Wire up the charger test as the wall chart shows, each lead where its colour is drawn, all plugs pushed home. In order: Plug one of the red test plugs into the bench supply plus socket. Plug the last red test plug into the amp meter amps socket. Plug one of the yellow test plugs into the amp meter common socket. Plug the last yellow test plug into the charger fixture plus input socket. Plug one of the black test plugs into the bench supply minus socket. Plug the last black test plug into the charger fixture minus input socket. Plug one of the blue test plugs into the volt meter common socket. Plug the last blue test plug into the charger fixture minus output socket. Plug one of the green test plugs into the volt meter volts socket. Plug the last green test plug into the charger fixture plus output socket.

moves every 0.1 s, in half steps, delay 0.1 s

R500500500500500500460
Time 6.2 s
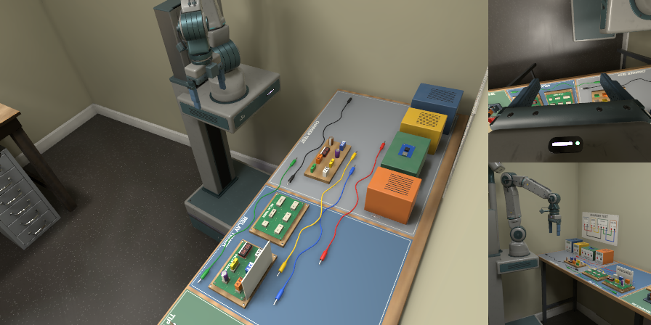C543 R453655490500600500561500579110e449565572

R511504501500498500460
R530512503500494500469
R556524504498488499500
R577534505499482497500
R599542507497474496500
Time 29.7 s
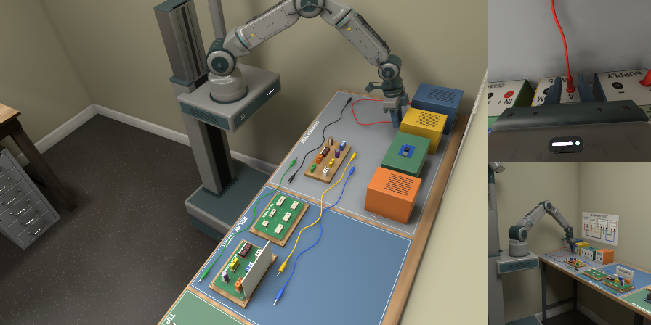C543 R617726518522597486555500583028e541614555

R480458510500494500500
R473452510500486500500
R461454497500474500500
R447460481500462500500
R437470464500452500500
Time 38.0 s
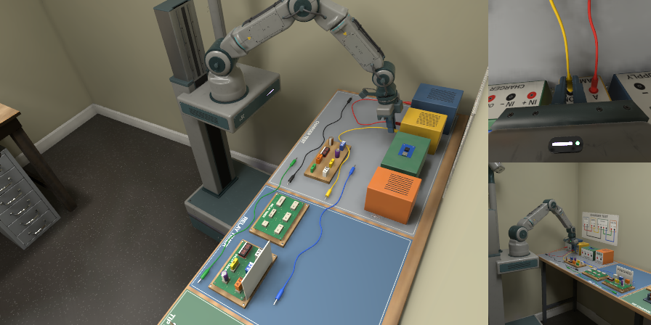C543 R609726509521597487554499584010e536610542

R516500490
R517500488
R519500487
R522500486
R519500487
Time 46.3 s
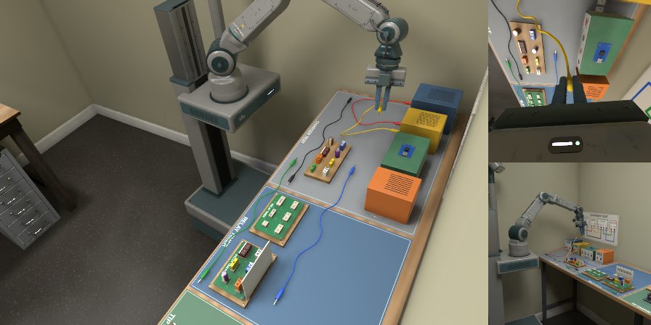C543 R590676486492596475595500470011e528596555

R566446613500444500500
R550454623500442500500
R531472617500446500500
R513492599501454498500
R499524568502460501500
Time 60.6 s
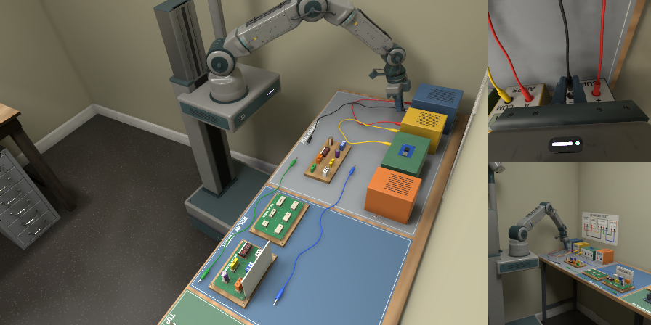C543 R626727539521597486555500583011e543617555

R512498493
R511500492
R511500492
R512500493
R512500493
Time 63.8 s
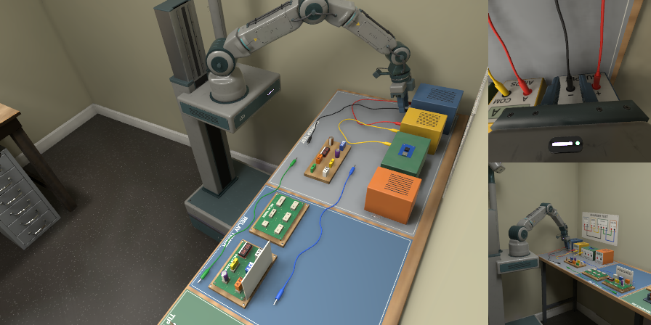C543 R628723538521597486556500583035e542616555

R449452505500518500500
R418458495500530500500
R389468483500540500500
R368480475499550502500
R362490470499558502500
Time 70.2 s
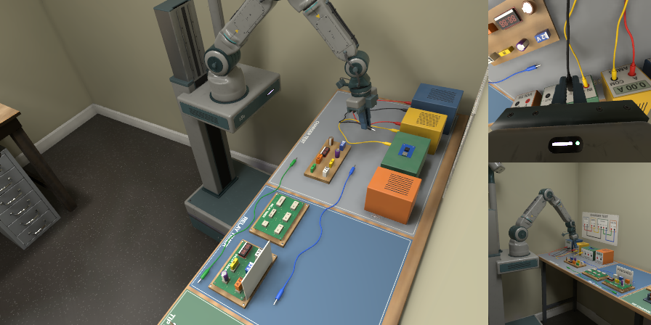C543 R584712494518597483568500574010e518593534

R529572454501468498500
R513564468499482497500
R503552479498492499500
R502532487
R499514493
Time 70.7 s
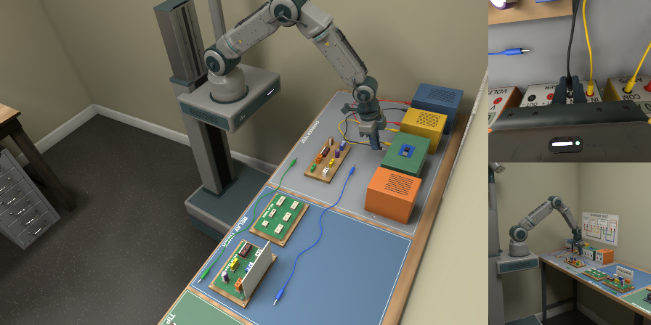C543 R588726486521597486555500583010e522605522

hold
hold
R499500502
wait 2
R503500499
R505500498
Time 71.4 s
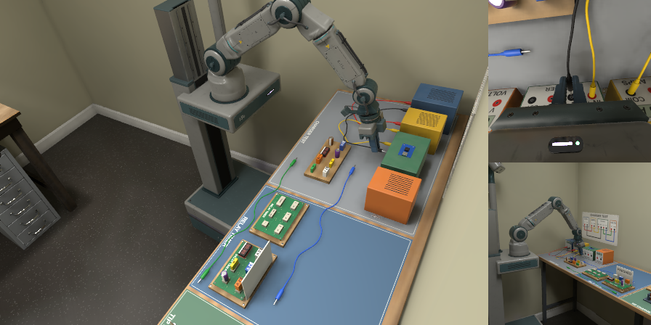C543 R588726486521597486555500583010e522605522

R509500495
R509500495
R510500494
R510500494
R510500494
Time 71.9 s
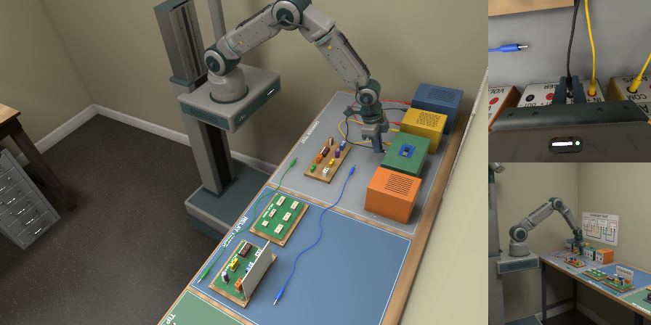C543 R591726484521597486555500583010e523606521

R511500492
R512500493
R512500493
R512500493
R512500493
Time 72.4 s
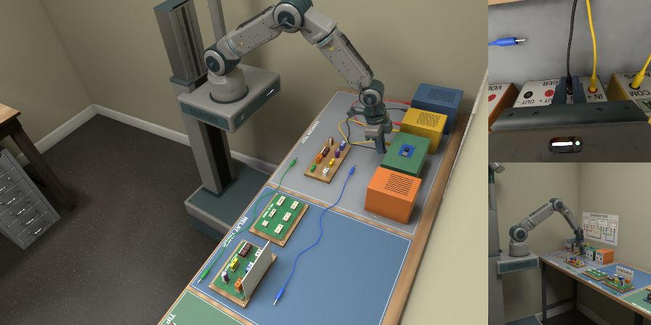C543 R593726483521597486555500583010e524608520

R513500491
R515500492
R516500490
R516500490
R519500489
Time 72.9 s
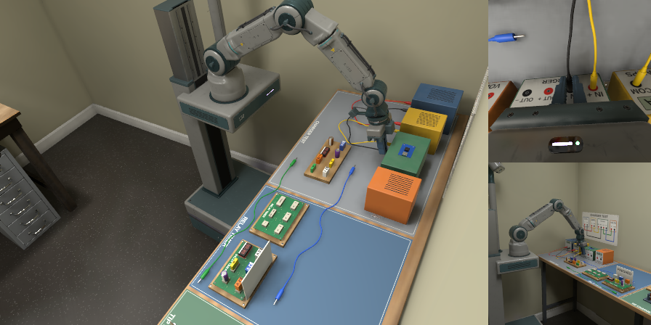C543 R594726482520597487555500583010e525610520

R521500488
R525500485
R503502499499500497500
hold
hold
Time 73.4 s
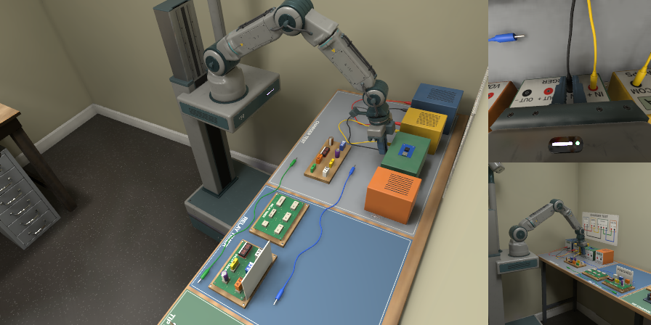C543 R594726482520597487555500583010e524609520

hold
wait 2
R502500501497498496500
R499500502
R496498503499500497500
hold
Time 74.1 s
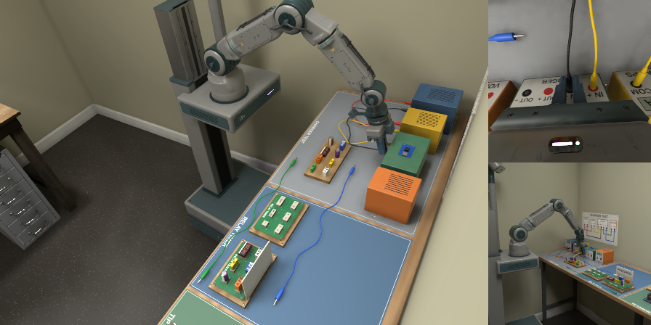C543 R594727482521597486555500584010e524609520

hold
R499498502
hold
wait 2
R500500500
hold
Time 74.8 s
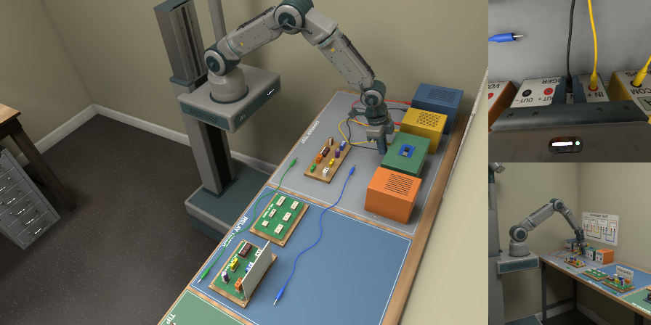C543 R594727482522597486555500583010e524609520

hold
hold
R500500500500500500524
hold
hold
hold
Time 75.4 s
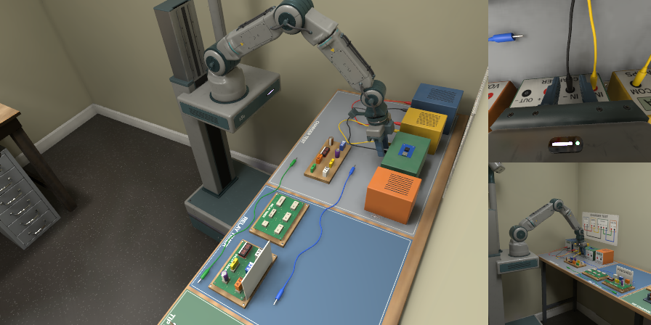C543 R594727482522597486555500583034e524609520

hold
R494488504
R484470510
R475452515500490500500
R472448513500474500500
R465454503500456500500
R459464494502446501500
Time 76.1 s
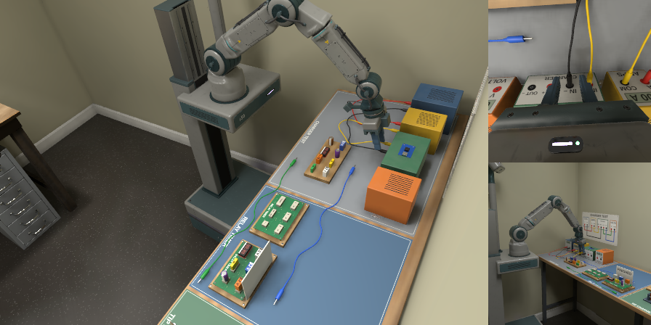C543 R589718485523597488545500589034e515600519

R455476483502440501500
R456486477500438500500
R457496473500436500500
R460500472500436500500
R463504471500438500500
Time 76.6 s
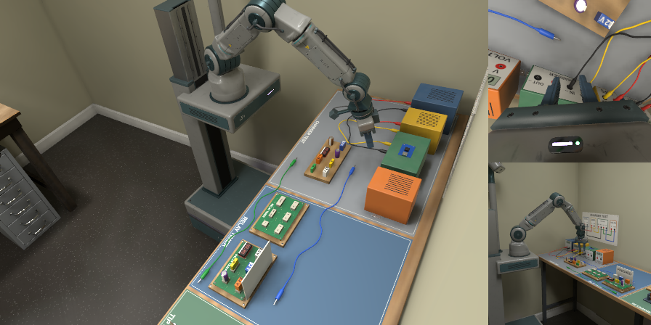C543 R578713480526597502494500600034e499601504

R462508473500438500500
R462512473500438500500
R462518473500438500500
R465530475500438500500
R469544481500436500500
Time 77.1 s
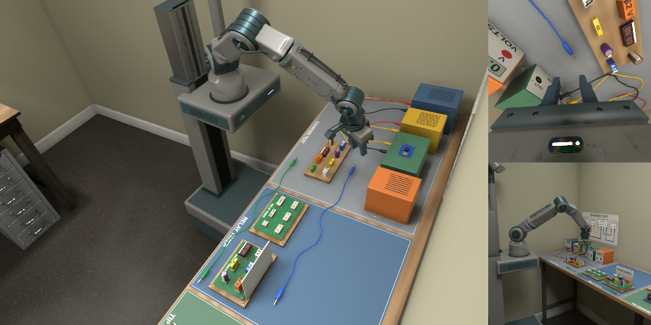C543 R569716473521597515443500582034e489610491

R477552487500444500500
R488556492500456500500
R496552498500472500500
R500546500500486500500
R500530500
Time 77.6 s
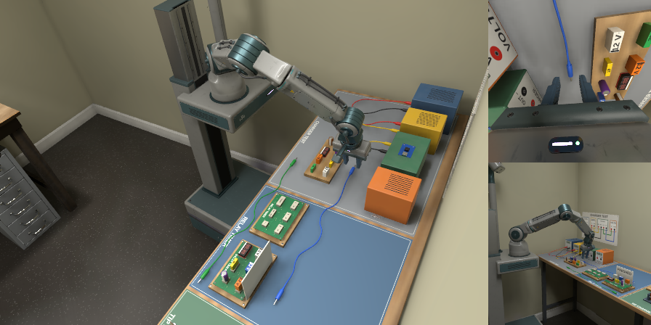C543 R565729471514597522416500555034e489623484

hold
hold
hold
R500506500
R498514499
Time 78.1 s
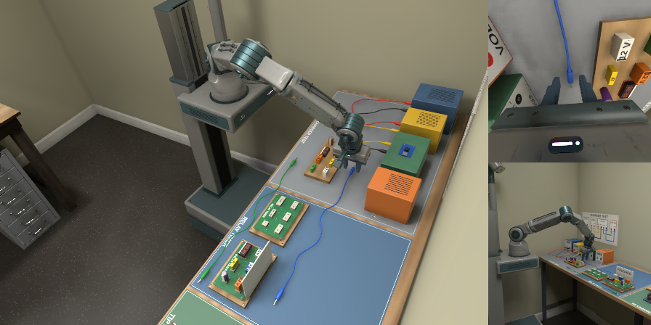C543 R565732471514597522416500554034e490624484

R497522501499500502500
R497522501
R500518500
R499510497
R498504499
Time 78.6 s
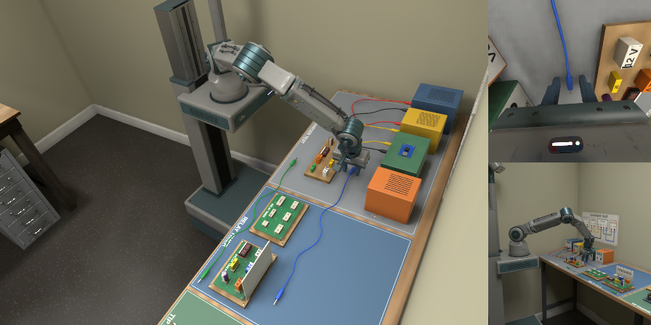C543 R564736471513597522416499554034e491626484

hold
hold
R500502500500500500466
hold
hold
hold
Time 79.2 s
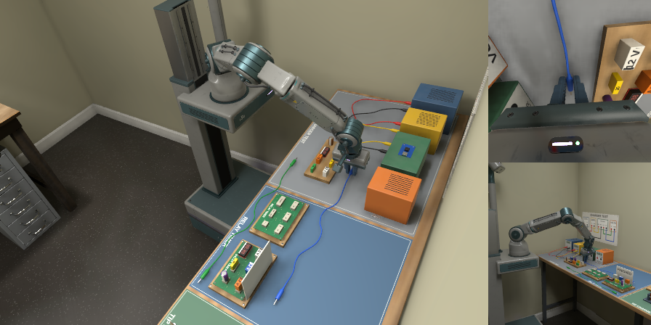C543 R564736471514597521416500554010e491626483

R497490505
R497472512
R497442521
R497418530
R498394537500510500500e472422531
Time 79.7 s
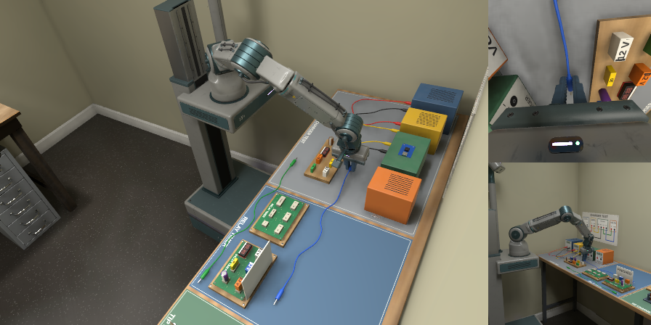C543 R564729474514597521416500554010e488618486

R499376544502524501500
R496364547502536501500
R493362548500544500500
R487366541500548500500
R477374531502550501500
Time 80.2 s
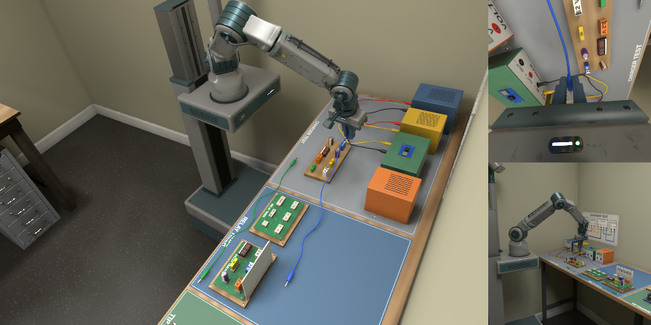C543 R563697484519597516433500575010e480592503

R465396514502546501500
R452426495502540501500
R439466469500540500500
R426504445501544498500
R422538426500550500500
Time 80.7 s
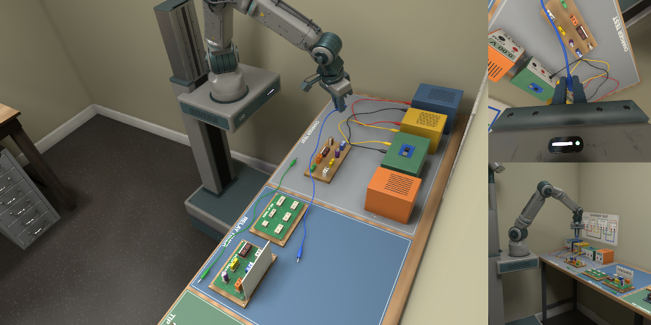C543 R552678484524597509467500594010e469579517

R425562411500556500500
R445580401500558500500
R469592397500558500500
R501596399500556500500
R531600406497554501500
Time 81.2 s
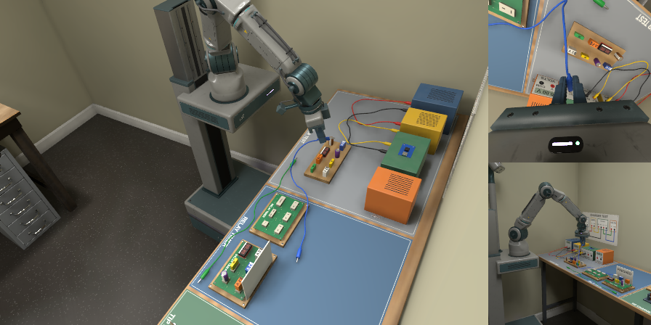C543 R537696461526597498515499599010e471587507

R554600415497550501500
R567602423498548499500
R571592439498538499500
R566574463498526499500
R557550487498514499500
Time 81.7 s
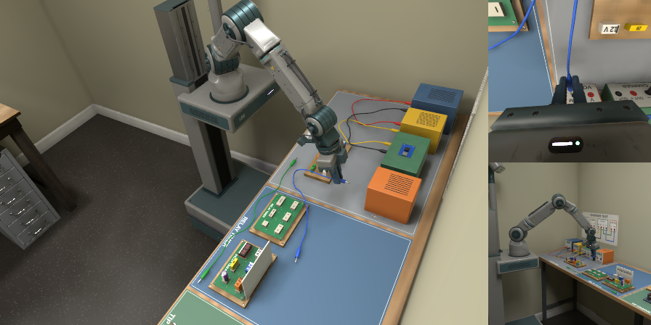C543 R550720441522597488552499586010e492606495

R545534499
R530522503
hold
hold
hold
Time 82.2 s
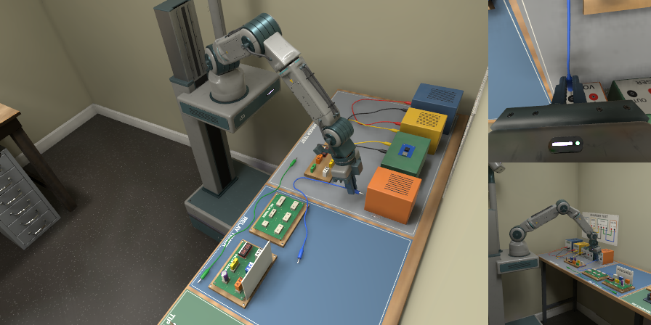C543 R558727441522597486555499583010e498611495

hold
hold
hold
hold
hold
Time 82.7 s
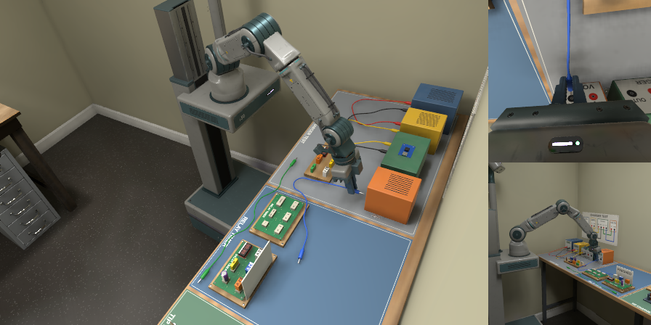C543 R558727441522597486555499583010e498611495

R503500499
R505498498
R509498495
R510498494
R510500494
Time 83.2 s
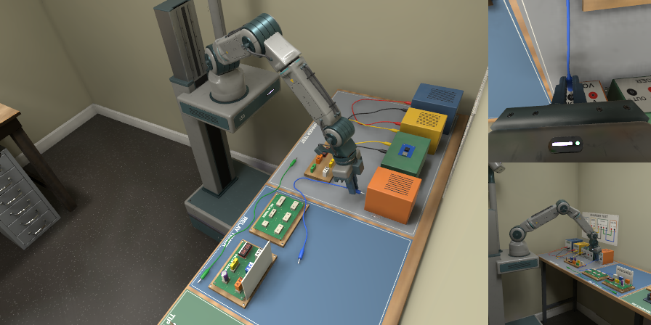C543 R560726440522597486555499583010e499612495

R510500494
R512500494
R510500494
R510500494
R512500493
